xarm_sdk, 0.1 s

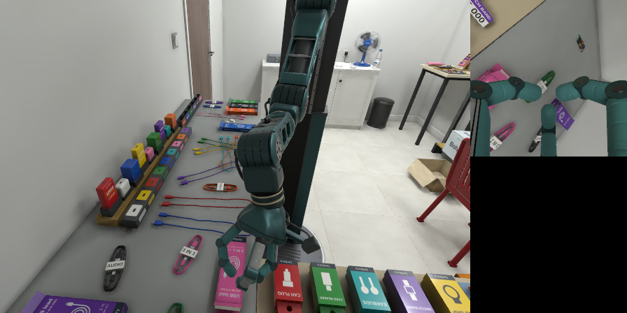R 709 -52 153, 62 -22 -75, 44 -69 57, 20, tips 0 -18 137, 16 9 136, -16 9 136. Base. Camera 958 8 580, -82 -23 -53, -28 96 1
arm.set_servo_cartesian([709.5, -51.5, 152.6, 142.7, -19.7, 46.6])
arm.set_gripper_position(113)
arm.move_thumb(0.0, -17.9, 136.6)
arm.move_index(15.7, 9.1, 136.0)
arm.move_middle(-15.7, 9.1, 136.0)
base.move(0.0, 0.0, 0.0)

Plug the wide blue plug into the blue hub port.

arm.set_servo_cartesian([703.7, -62.4, 149.4, 143.6, -20.2, 43.3])
arm.set_gripper_position(112)
arm.move_index(15.6, 9.0, 135.6)
arm.move_middle(-15.6, 9.0, 135.6)
